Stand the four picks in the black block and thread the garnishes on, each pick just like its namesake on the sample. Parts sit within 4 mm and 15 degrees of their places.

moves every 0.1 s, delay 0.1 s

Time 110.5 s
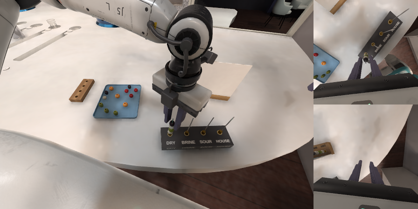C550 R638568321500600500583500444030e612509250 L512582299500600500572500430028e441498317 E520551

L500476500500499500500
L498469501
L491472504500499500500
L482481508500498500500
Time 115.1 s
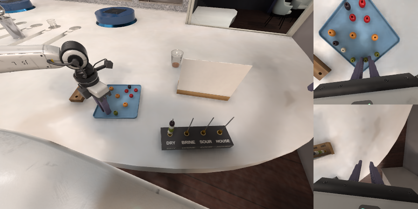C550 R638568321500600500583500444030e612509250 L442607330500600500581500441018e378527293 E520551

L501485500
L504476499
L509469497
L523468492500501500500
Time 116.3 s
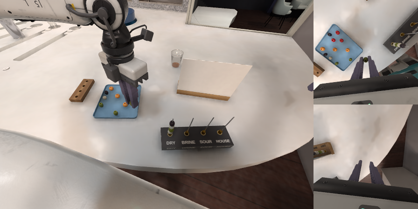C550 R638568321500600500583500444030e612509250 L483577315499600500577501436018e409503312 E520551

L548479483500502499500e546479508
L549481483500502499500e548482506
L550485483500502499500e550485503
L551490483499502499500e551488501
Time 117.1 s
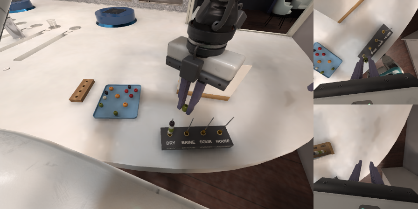C550 R637569321500600500583500444030e612509250 L523566300499600500574500432018e450492313 E520551

L515499495
L507499498
hold
hold
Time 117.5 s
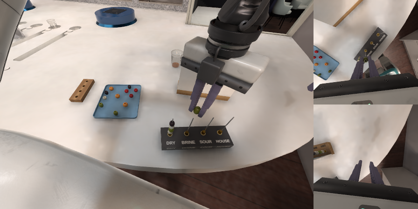C550 R638569321500600500583500444030e612509250 L528566299500600500573499432018e454492312 E520551

hold
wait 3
L500506501
L500513501
L500517501
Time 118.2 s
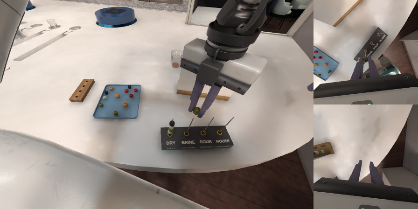C550 R638569321500600500583500444030e612509250 L528568299500600499574500432018e454494313 E520551

L500518500501500500500
L500516500
L500514500
L500519500
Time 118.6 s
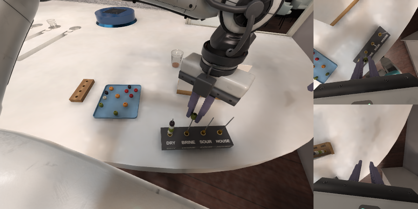C550 R638569321500600500583500444030e612509250 L528575299500600500574500432018e455496314 E520551

L500526500
L500531500
L500532500
L499530500
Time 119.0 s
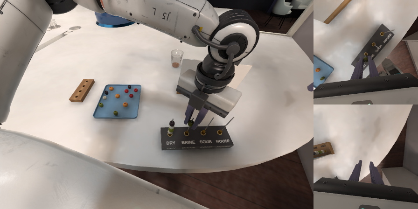C550 R638569321500600500583500444030e612509250 L528588299500600500574500432018e457501317 E520551

L500525500e506508502
L500518500
L500512500
L500506500
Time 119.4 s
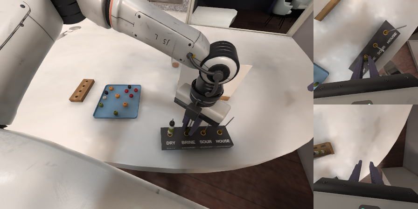C550 R638569321500600500583500444030e612509250 L528597299500600500574500432018e459504317 E520551

hold
hold
L500500500500500500512
hold
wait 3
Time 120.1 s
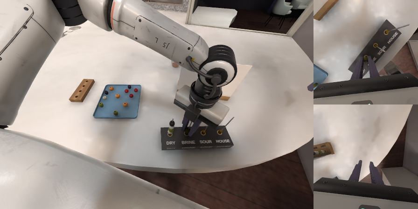C550 R638568321500600500583500444030e612509250 L528597299500600500574500432030e459505318 E520551

hold
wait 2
L500493501
L500484501
L500471500500498500500
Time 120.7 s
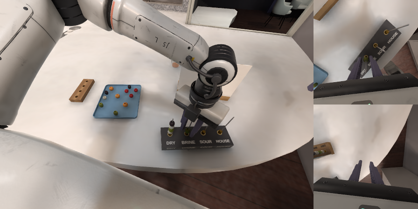C550 R638569321500600500583500444030e612509250 L528595299500600500574500432030e458503317 E520551

L500460499500495500500
L500454500500493501500
L499454501500493501500
L493464507500493500500
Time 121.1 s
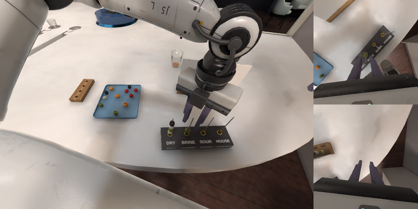C550 R638568321500600500583500444030e612509250 L528578299500600501579500438030e455495314 E520551

L486476516500493500500
L475490527500493500500
L467501536500492500500
L463509539499491501500e463508505
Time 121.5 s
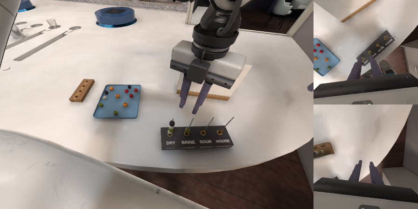C550 R638569321500600500583500444030e612509250 L520569308500600501585500447030e443495315 E520551

L462512540499491501500e465509503
L463514540500491500500
L463515539501491500500
L463515539501490501500
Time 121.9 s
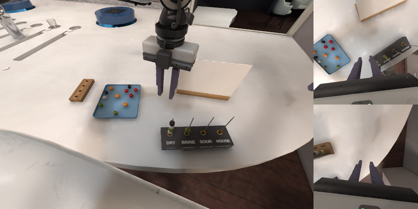C550 R638568321500600500583500444030e612509250 L503574326500600500591499459030e427499316 E520551

L463515540501490501500
L463516540500491501500
L463515539500491500500
L463516539501491500500e482511498
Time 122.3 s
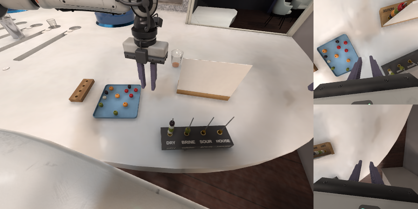C550 R638568321500600500583500444030e612509250 L488581343500600499596500473030e417506317 E520551

L463515540501491501500e486509498
L464515540501491501500
L465516538500491500500
L469516533501492500500
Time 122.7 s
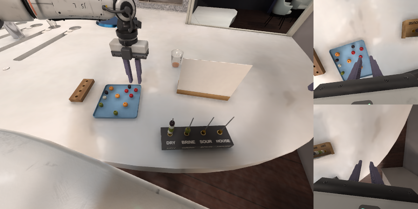C550 R638568321500600500583500444030e612509250 L472588360500600500599500486030e412511317 E520551

L475516525501493500500
L485514515501496500500
L493511508501498501500
L498506503
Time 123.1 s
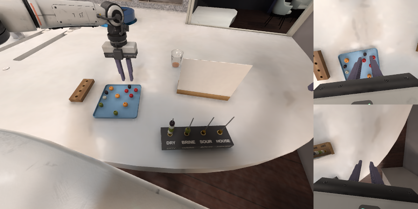C550 R638568321500600500583500444030e612509250 L463594370500600500600500495030e411515317 E520551

hold
L501500500500500500500
hold
hold
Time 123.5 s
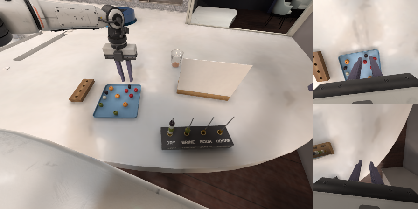C550 R638568321500600500583500444030e612509250 L462595370499600500600501495030e411515318 E520551

L501503500500499500500
L501508500500498499500
L500515500500497499500
L500520500500497500500
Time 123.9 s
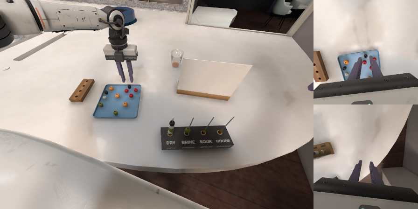C550 R638568321500600500583500444030e612509250 L463598370500600500600500497030e411517318 E520551

L501520501
L501517500
L500512500
L500508500
